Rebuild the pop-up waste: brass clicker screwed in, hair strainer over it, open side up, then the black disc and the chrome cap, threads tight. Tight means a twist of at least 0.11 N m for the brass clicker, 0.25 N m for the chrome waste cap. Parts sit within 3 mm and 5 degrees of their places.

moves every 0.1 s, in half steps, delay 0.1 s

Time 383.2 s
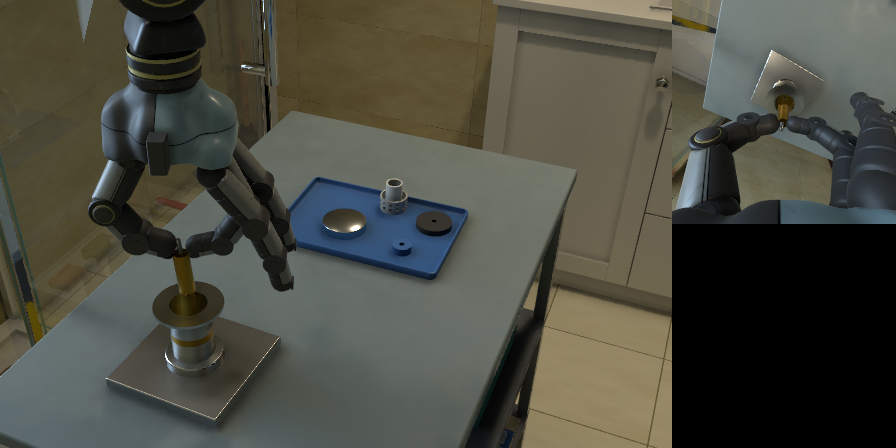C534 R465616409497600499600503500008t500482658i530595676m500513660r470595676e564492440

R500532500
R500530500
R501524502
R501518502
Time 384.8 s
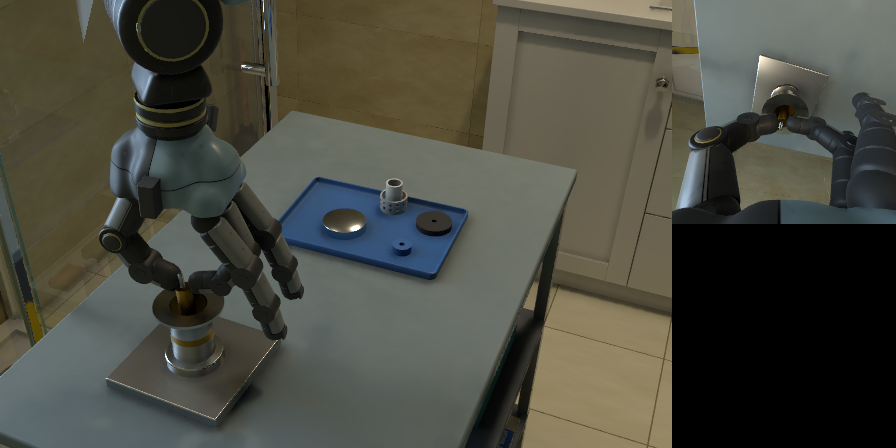C534 R465626409497600501590503456008t500482659i530597675m500513660r470597675e560493436

R500498500500592500500
R499498498500592500500
R497500499500592500500
R498500501500594500500
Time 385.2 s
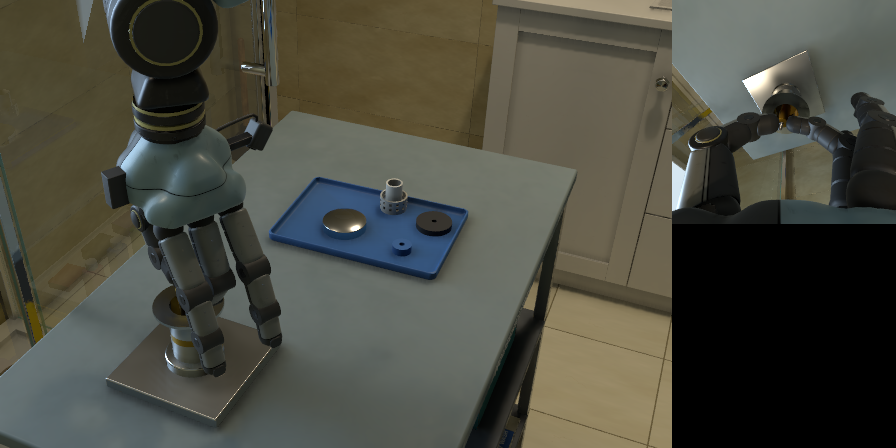C534 R465626409498600502540503409008t500482659i530596676m500513660r470596676e558488426

R496498502502596499500
R496498502502596499500
R496500502500596500500
R497500503500598500500
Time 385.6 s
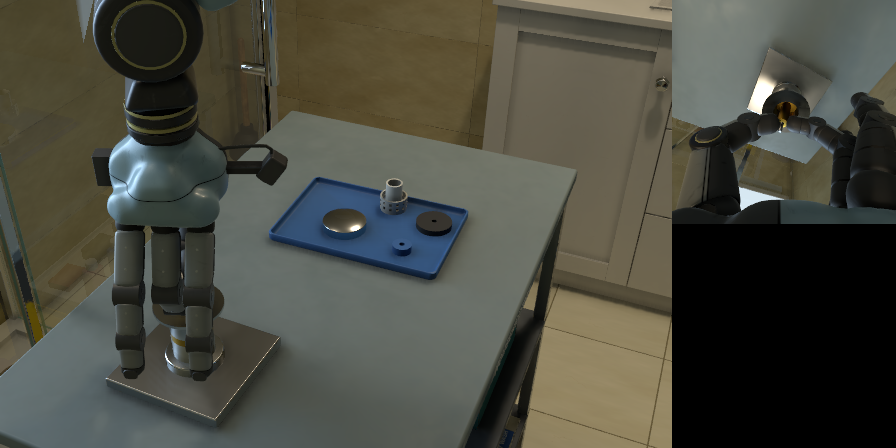C534 R465626409500600503470503405008t500482659i530596676m500513660r470596676e555485416

R498500505500600500500
R498500505500600500500
R498500505501600502500
R496500506503600501500
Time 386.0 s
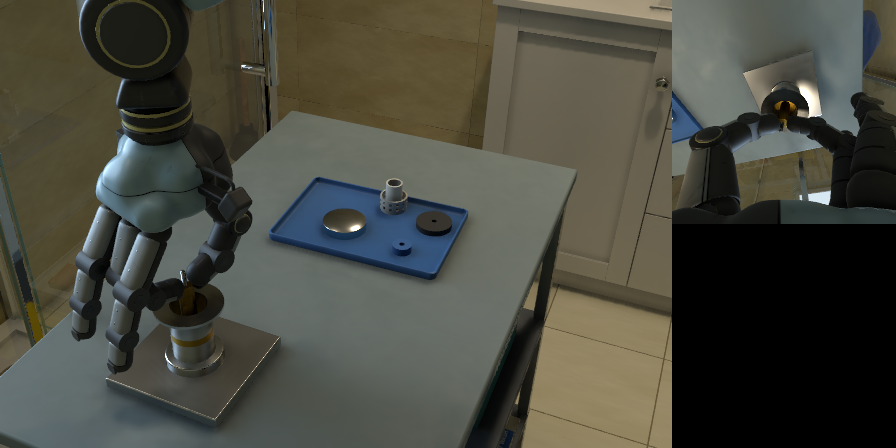C534 R465626409502600502418503443008t500483659i530596676m500513661r470596676e553484407

R498500505502600499500
R499500507500600500500
R500500509500600500500
R502500508500600500500
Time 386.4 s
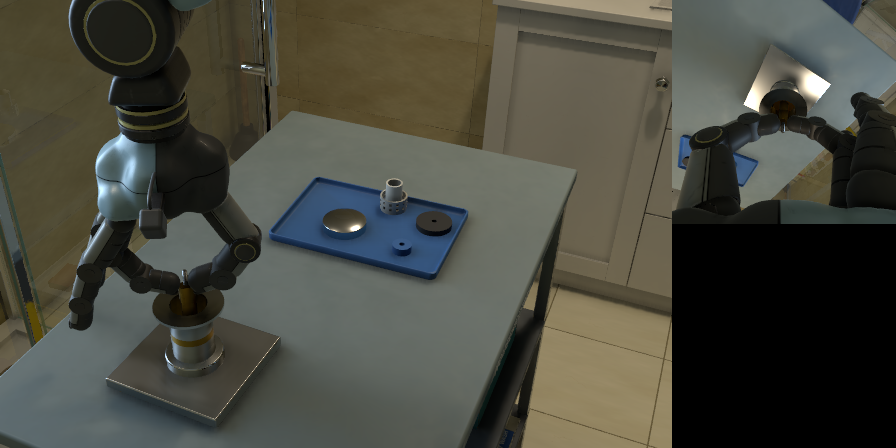C534 R464626409504600500403504524008t500483658i530596676m500514661r470596676e551483398

R501500506501602502500
R502500508501602502500
R502500508500600500500t500518489i500499500m500471479r500499500
R503500507500600500500
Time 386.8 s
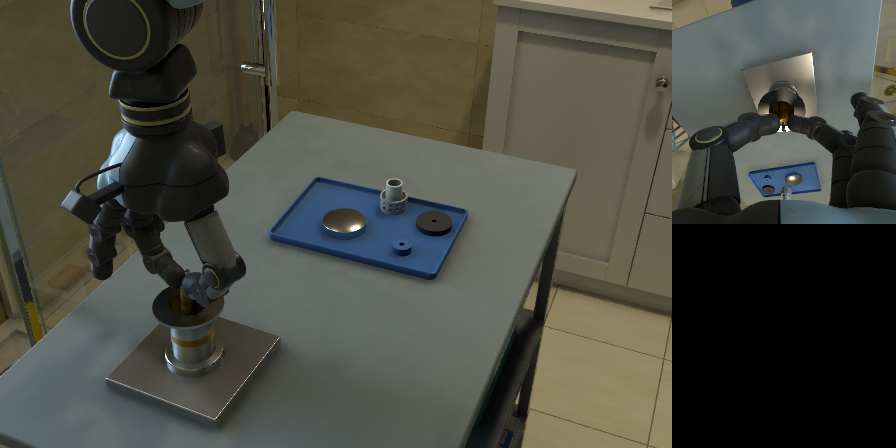C534 R464626409502600498438503579007t500483658i530595676m500514662r470595676e550483390

R503500507502600499500
R503502505502600499500
R504502505502600499500
R504502505501602502500
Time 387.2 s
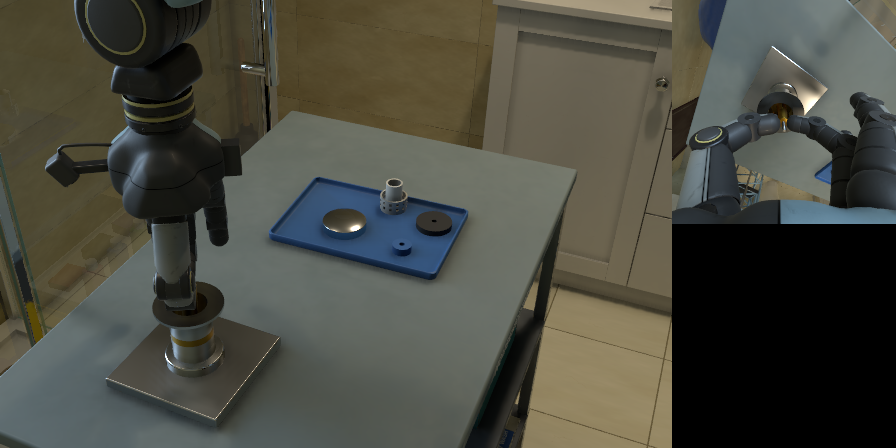C534 R464625409501600497509503600007t500483658i530594676m500513662r470594676e548483381

R503502503501602502500
R505502502500600500500
R504502500502598499500
R502502499502596499500m500471477
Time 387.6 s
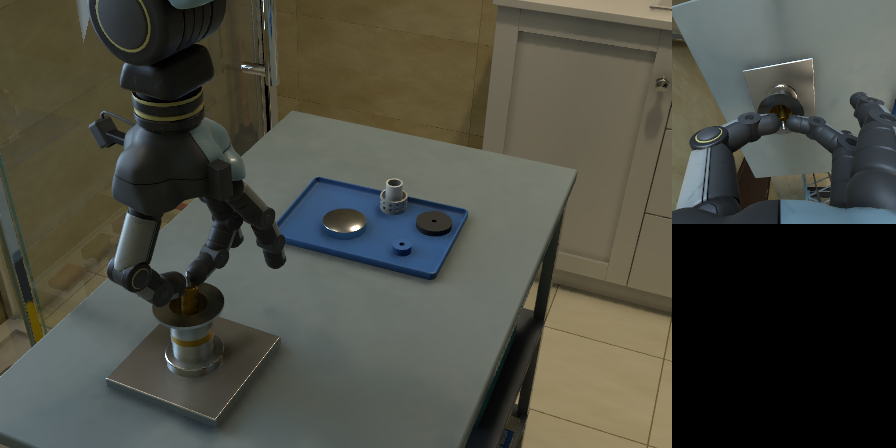C534 R465626410498600498580503560007t500483659i530594676m500513662r470594676e547484371

R502502499500594500500
R500502500500594500500
R502500504502584499500
R499500503502570499500t500517489m500474481
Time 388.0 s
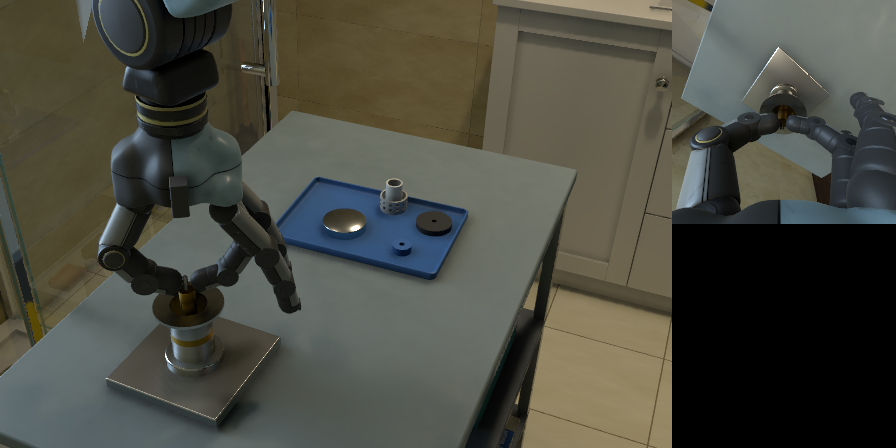C534 R465626409497600499600503498007t500483659i530594676m500513661r470594676e546487361

R497500503500548500500t500508496m500487493
R497500503500524500500t500499500m500499500
R497500503500508500500m500500499
Rt500498500m500501500
